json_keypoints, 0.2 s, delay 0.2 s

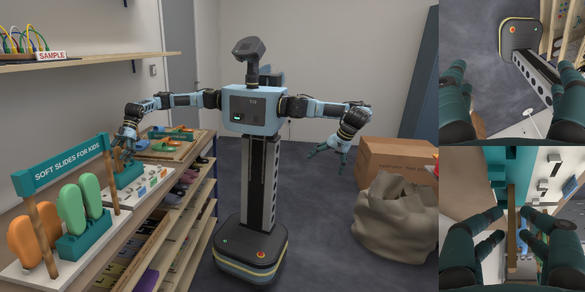R 621 -367 147, 62 12 -78, -18 98 0, 20, tips 19 -18 131, 19 18 131, -19 18 131, -19 -18 131. L 243 413 138, -14 -37 -92, 6 -93 36, 112, tips 19 66 131, 19 -66 131, -19 -66 131, -19 66 131. Base. Camera 1295 509 594, -81 -46 -37, -49 87 -2
{"right": {"points": [546.5, -380.7, 240.5, 624.3, -386.4, 147.1, 617.0, -347.0, 147.2], "thumb": [18.6, -18.2, 130.8], "index": [18.6, 18.1, 131.3], "middle": [-18.6, 18.2, 131.3], "ring": [-18.6, -18.4, 130.9]}, "left": {"points": [259.1, 457.1, 248.0, 247.1, 351.9, 161.3, 238.6, 474.4, 113.8], "thumb": [18.6, 66.1, 131.0], "index": [18.6, -66.1, 131.0], "middle": [-18.6, -66.1, 131.0], "ring": [-18.6, 66.1, 131.0]}, "base": [0.0, 0.0, 0.000]}

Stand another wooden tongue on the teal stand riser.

{"right": {"points": [496.0, -393.8, 304.9, 573.6, -399.3, 211.4, 566.3, -360.2, 211.5], "thumb": [18.6, -18.4, 130.9], "index": [18.6, 18.4, 131.3], "middle": [-18.6, 18.5, 131.3], "ring": [-18.6, -18.2, 130.9]}, "left": {"points": [258.7, 457.0, 248.1, 246.8, 351.9, 161.3, 238.3, 474.5, 113.9]}, "base": [-0.2, -0.1, 0.000]}
